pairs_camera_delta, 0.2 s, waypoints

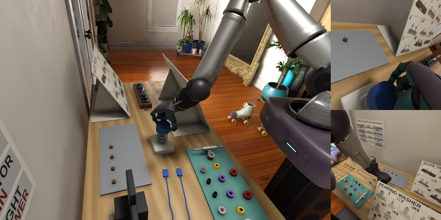R -10 69 718, -8 83 55, -78 -40 49, 35, tips 14 11 112, 15 79 112, 7 44 73, -10 41 65, -21 39 59. Base. Camera 562, 8 -83 -56

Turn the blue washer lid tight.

position x=+1 y=+1 z=+0 rotation rx=-2.1 ry=+31.5 rz=+20.3 grip=-16 thumb thumb_x=+2 thumb_y=+13 thumb_z=-2 index index_x=+1 index_y=-8 index_z=-1 middle middle_x=+0 middle_y=+0 middle_z=-3 ring ring_x=+0 ring_y=+0 ring_z=-3 little little_x=+1 little_y=+0 little_z=-3 | base forward=+0 left=+0 turn_left=+0.0
